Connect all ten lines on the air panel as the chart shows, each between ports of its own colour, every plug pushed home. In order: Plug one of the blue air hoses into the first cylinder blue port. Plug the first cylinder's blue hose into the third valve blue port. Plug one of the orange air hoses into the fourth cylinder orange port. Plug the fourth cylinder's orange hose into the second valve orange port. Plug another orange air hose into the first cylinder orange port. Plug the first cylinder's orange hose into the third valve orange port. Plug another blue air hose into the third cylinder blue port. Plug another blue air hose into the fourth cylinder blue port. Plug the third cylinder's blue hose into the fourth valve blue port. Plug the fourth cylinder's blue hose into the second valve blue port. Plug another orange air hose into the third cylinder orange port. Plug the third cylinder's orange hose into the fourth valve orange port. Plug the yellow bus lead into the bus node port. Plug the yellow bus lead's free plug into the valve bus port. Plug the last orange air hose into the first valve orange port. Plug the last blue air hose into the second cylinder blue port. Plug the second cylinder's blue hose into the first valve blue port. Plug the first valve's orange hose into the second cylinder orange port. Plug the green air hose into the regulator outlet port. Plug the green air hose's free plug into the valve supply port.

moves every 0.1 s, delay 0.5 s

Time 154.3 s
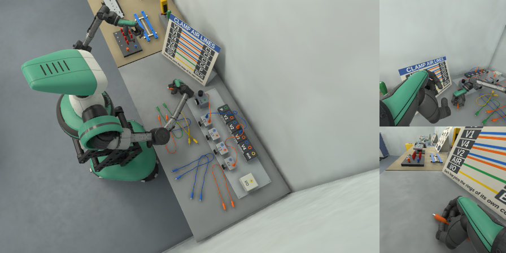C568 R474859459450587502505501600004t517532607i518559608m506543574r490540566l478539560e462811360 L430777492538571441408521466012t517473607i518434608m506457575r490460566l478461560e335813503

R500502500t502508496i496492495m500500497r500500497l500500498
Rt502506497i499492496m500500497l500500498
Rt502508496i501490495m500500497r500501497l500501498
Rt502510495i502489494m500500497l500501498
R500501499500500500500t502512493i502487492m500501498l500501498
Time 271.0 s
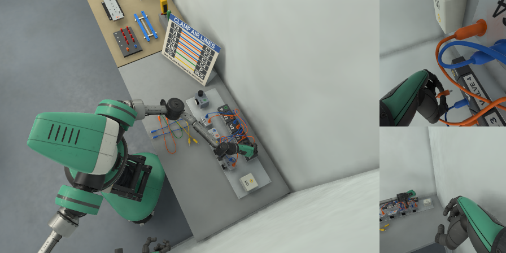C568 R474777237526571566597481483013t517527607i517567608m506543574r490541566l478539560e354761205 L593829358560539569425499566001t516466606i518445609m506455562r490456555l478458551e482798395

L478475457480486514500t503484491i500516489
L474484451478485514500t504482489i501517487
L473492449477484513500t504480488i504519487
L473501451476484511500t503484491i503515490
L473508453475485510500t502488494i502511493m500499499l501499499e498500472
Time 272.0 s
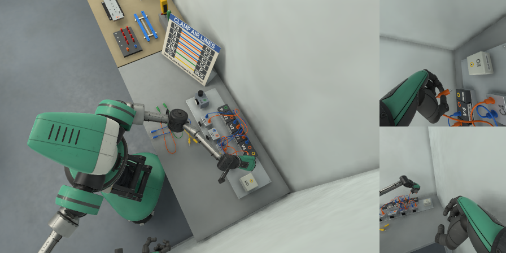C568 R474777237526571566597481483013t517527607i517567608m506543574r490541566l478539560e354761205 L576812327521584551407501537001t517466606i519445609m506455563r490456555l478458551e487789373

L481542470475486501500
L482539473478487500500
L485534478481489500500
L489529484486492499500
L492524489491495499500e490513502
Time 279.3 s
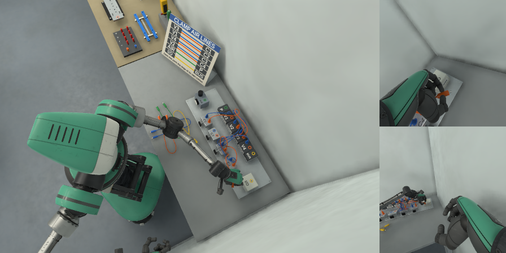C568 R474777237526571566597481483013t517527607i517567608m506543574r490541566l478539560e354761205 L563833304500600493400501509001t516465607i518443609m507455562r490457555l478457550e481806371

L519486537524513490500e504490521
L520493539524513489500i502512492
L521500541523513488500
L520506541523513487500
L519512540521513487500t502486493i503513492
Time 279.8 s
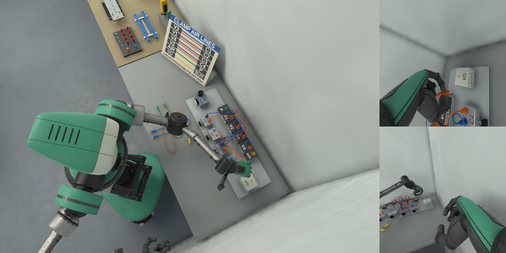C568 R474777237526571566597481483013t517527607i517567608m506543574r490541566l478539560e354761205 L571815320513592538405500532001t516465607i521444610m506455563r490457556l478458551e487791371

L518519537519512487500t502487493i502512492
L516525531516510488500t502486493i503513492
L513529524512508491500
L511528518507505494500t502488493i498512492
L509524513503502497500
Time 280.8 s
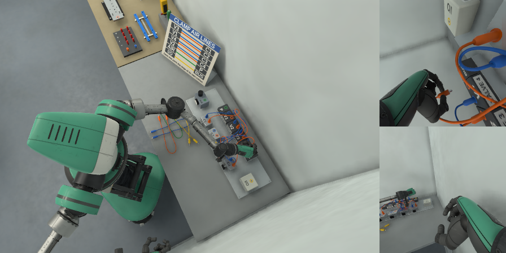C568 R474777237526571566597481483013t517527607i517567608m506543574r490541566l478539560e354761205 L591825356560540570424500565001t517465607i522444610m506455563r490457556l478458551e483796395

hold
Lt504487493
L500499500500499499500
L500498499500497498500
L501497499500493497500
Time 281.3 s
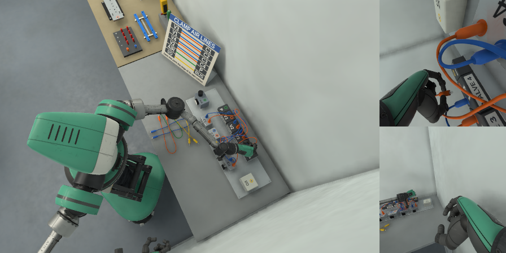C568 R474777237526571566597481483013t517527607i517567608m506543574r490541566l478539560e354761205 L593829358560539570424500566001t517465607i524444610m506455563r490457556l478458551e483797395

L502496499499488496500
L503497499499483494500t504487493i497513491
L503499499500479493500t504486492i497514490
L501502499501479492500t504484490i499515489
L500504499501481493500t504481489i503516489
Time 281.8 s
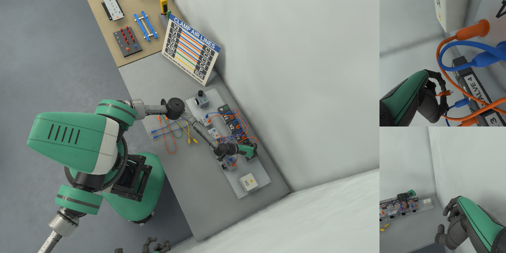C568 R474777237526571566597481483013t517527607i517567608m506543574r490541566l478539560e354761205 L593829358559538571423501563001t517465607i524444610m506455563r490457556l478458551e483797394

L500505500501485494500t504479487i504518487
L499503500501490496500t504477485i504520486
L499501500501495497500t504476483i505521484
L499501500500498499500t504477485i505520486r500500499
Lt503482489i504516489m500500499l500499499
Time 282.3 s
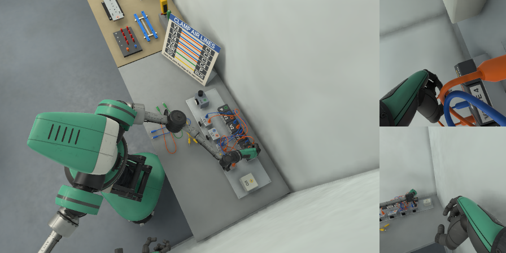C568 R474777237526571566597481483013t517527607i517567608m506543574r490541566l478539560e354761205 L593829359537533587407511535001t518466607i519444609m506455563r490457556l478458551e485798376

Lt502486492i503512492r500499498
Lt502487493i503511493r500499499
hold
L499501500501500502500r500500501l500501500
L498503500502500505500i495513491
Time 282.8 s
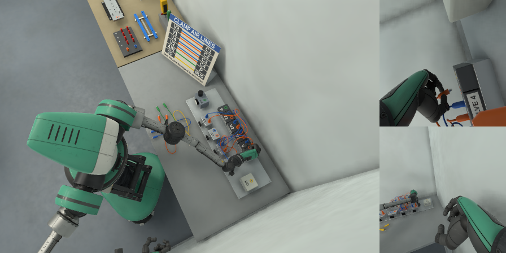C568 R474777237526571566597481483013t517527607i517567608m506543574r490541566l478539560e354761205 L592830359527531591404516523001t519465607i518444609m507455563r490457556l478458551e483795359

L498504500503500508500
L499505499504500510500
L499505499503500509500t503487492i502511493m500500501l501500501
L498503499502500506500t502486491i502512493
L499501500501500503500t502487492e501500501
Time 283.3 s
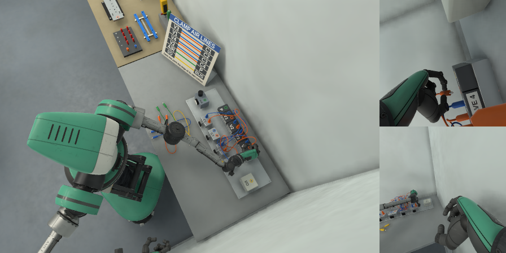C568 R474777237526571566597481483013t517527607i517567608m506543574r490541566l478539560e354761205 L592830359526530591404514523000t518465608i527445610m507455562r490456555l478458550e483795359

L499501500501500502500i497513491e501502504
Le501501503
Le500500501
Li502511494e499500500
hold
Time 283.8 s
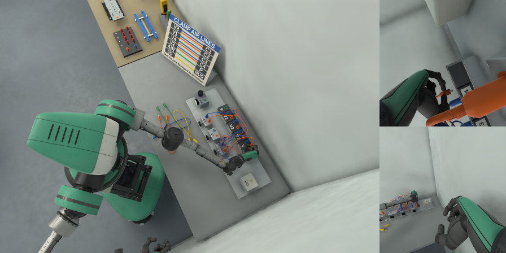C568 R474777236526571566597481483013t517527607i517567608m506543574r490541566l478539560e354761205 L591832359522529593403499524001t518465607i527444610m507455563r490456556l478458551e482792350

hold
hold
hold
hold
hold
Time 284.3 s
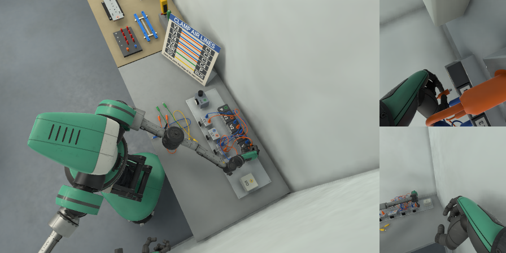C568 R474777237526571566597481483013t517527607i517567608m506543574r490541566l478539560e354761206 L591833358522529593403498524001t519465607i519444609m507455563r490456556l478458551e482792351

Le499499499
L500500501
hold
hold
hold
L499499499
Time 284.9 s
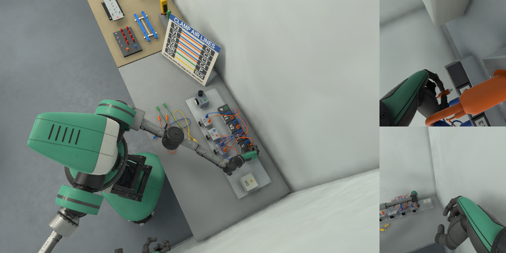C568 R474777237526571566597481483013t517527607i517567608m506543574r490541566l478539560e354761206 L591833359522529593403498524001t519465607i520444610m507455563r490456556l478458551e482792351

L497499498 B502502500
L494500497t501487493i501512492 B504504500
L492501498500500501500t501486492 B507507500
L491501496 B508509500
L489500495t502485491i503513491 B510510500
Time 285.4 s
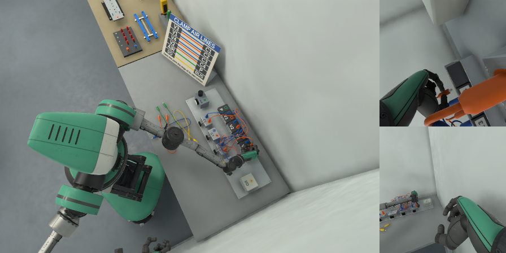C568 R474777237526571566597481483013t517527607i517567608m506543574r490541566l478539560e354761205 L591833359522529593403498524001t519465607i520444610m507455563r490456556l478458551e482792351

L488500494 B510510500
L487499493t501486492i503512492 B510509500
L489499493 B508509500
L491498496t501487493i503511493 B507508500
L493499497 B506506500
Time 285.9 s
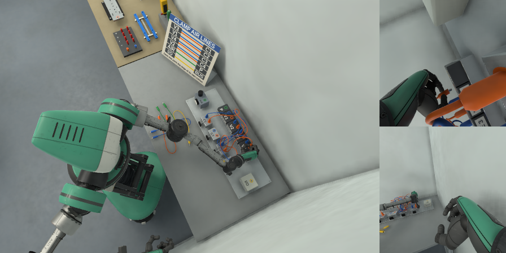C568 R477777239526571566597481483013t517527607i517567608m506543574r490541566l478539560e358761207 L591833359522529593403497524001t519465607i518444610m507455563r490456556l478458551e487796363

L495500499i501512493
hold
Li494512492
hold
hold
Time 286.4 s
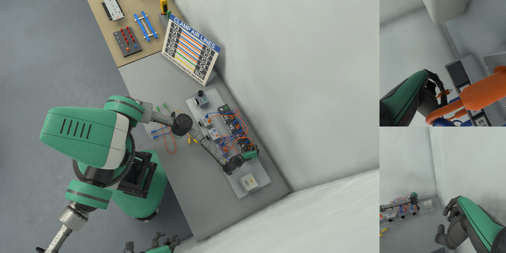C568 R483777242526571566597481483013t517527607i517567608m506543574r490541566l478539560e363761211 L591833359522529593403497524001t519465607i523444610m507455563r490456556l478458551e493798372

Lt504487492i503511493
hold
hold
Lt502487493i499512492
hold
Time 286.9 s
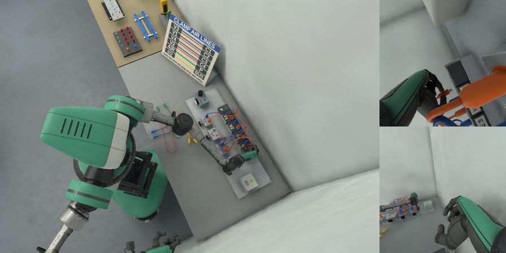C568 R483777242526571566597481483013t517527607i517567608m506543574r490541566l478539560e364761211 L591832359522529593403497524001t517465607i518444610m507455563r490456556l478458551e494799373

hold
Li503512493
hold
hold
Li496513491
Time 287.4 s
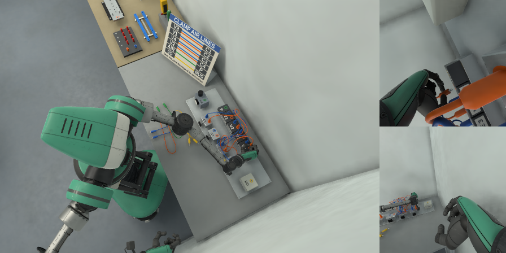C568 R483777242526571566597481483013t517527607i517567608m506543574r490541566l478539560e364761211 L591833359522529593403497524001t518465607i518443610m507455563r490456556l478458551e494799373

hold
hold
Li502512493
hold
hold
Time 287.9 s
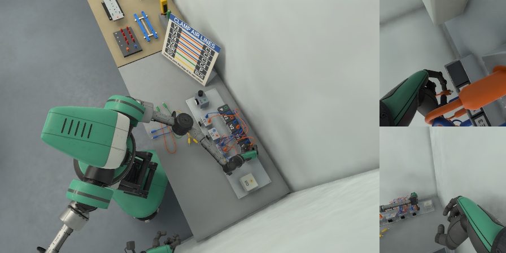C568 R483777242526571566597481483013t517527607i517567608m506543574r490541566l478539560e364761211 L591833359522529593403497524001t518465607i526444610m507455563r490456556l478458551e493799373

Li495513491
hold
hold
Lt504487492i502512492
Lt503487492i502511493
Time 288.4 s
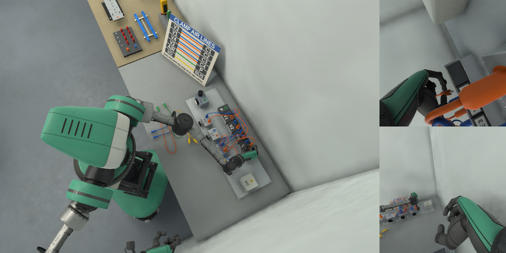C568 R483777242526571566597481483013t517527607i517567608m506543574r490541566l478539560e364761211 L591833359522529593403497524000t518465607i527445610m507455563r490456556l478458551e493799373

Lt503489494i502509495
Lt501491495i501507496
Lt500492496i501506496
Lt500493497r500501500
Lt500494497i501505497m500500501
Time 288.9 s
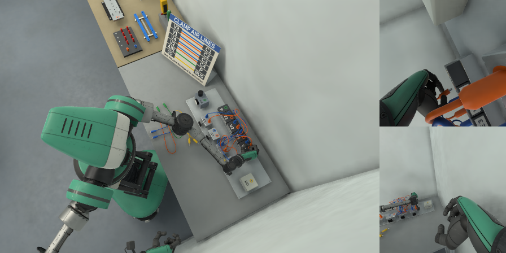C568 R483777242526571566597481483013t517527607i517567608m506543574r490541566l478539560e364761211 L591833359522529593403497524002t518466607i518444610m507455563r490456556l478458551e493799373

Lr500501501l500500501
Lm500501502r500501502l500501502
Lt500495497m500501503
Li501504498r500501502l501501502
L501500499502500501500t499495498m500500502
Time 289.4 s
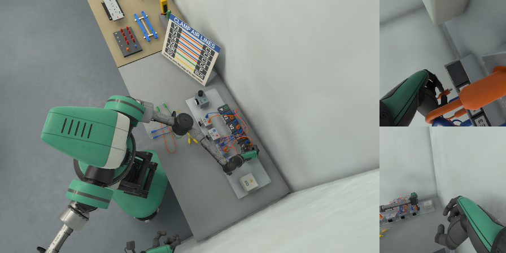C568 R483777242526571566597481483013t517527607i517567608m506543574r490541566l478539560e364761211 L591833359522529593403497524002t519466607i518443610m507455563r490457556l478458551e493799373

L501501497504500503500r500500501
L501501496504500503500m500500501r500500501l500500501
L501501497503501503500m500500501
L501502499
L500504500
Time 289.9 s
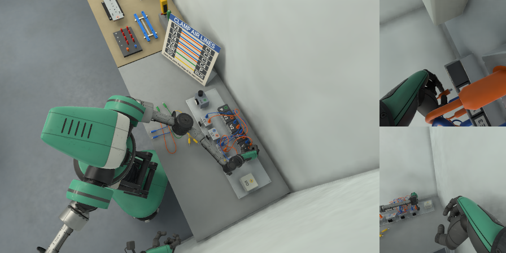C568 R483777242526571566597481483013t517527607i517567608m506543574r490541566l478539560e364761211 L591833359522529593403497524001t518466607i518443610m507456566r490458559l478460553e493799373

L500505500
L500504499
L499503499499500500500
L499503499496499501500
L500504500495499502500
